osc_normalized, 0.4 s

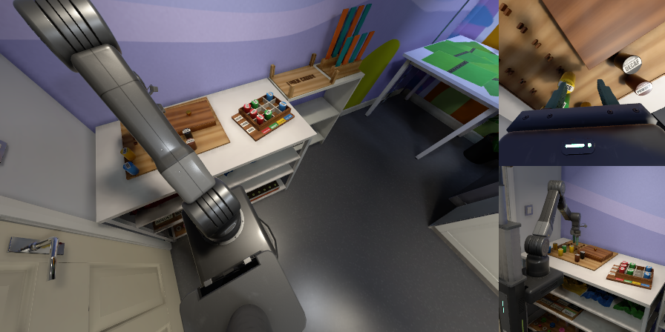R 621 105 112, 0 -1 -100, -55 -84 1, 58. Base. Camera -107 -29 720, 46 -23 -86, -44 -90 0

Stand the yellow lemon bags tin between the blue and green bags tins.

[0.036, 0.240, -0.112, 0.010, 0.009, -0.001, -0.06, 0.000, 0.000, 0.000]
